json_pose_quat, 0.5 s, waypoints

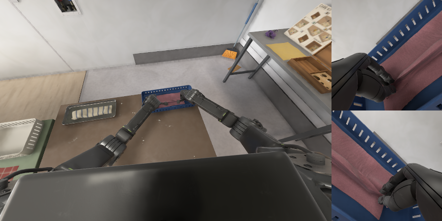R 584 -165 25, 6 1 -100, 99 10 6, 0, tips 12 31 104, 18 43 106, 3 44 105, -11 42 102, -25 45 92. L 565 34 24, 6 0 -100, -99 -10 -6, 0, tips 14 -30 104, 18 -43 106, 5 -43 106, -11 -42 102, -24 -45 92. Base. Head -5 60. Camera 120 -7 692, 49 -4 -87, -8 -100 0
{"right": {"position": [0.584, -0.165, 0.025], "rotation": [0.021, 0.671, 0.740, 0.023], "gripper": 0.000, "thumb": [0.012, 0.031, 0.104], "index": [0.018, 0.043, 0.106], "middle": [0.003, 0.044, 0.105], "ring": [-0.011, 0.042, 0.102], "little": [-0.025, 0.045, 0.092]}, "left": {"position": [0.565, 0.034, 0.024], "rotation": [0.022, -0.740, 0.672, -0.023], "gripper": 0.000, "thumb": [0.014, -0.030, 0.104], "index": [0.018, -0.043, 0.106], "middle": [0.005, -0.043, 0.106], "ring": [-0.011, -0.042, 0.102], "little": [-0.024, -0.045, 0.092]}, "base": [0.000, 0.000, 0.000], "head": [-0.083, 1.050]}

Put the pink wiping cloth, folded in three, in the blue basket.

{"right": {"position": [0.568, -0.166, 0.035], "rotation": [0.017, 0.672, 0.740, 0.021], "gripper": 0.027, "thumb": [0.013, 0.019, 0.104], "index": [0.018, 0.059, 0.105], "middle": [0.003, 0.059, 0.105], "ring": [-0.011, 0.059, 0.102], "little": [-0.023, 0.060, 0.092]}, "left": {"position": [0.551, 0.033, 0.034], "rotation": [0.019, -0.740, 0.672, -0.021], "gripper": 0.027, "thumb": [0.013, -0.019, 0.104], "index": [0.018, -0.060, 0.105], "middle": [0.003, -0.059, 0.105], "ring": [-0.011, -0.059, 0.102], "little": [-0.023, -0.061, 0.092]}}
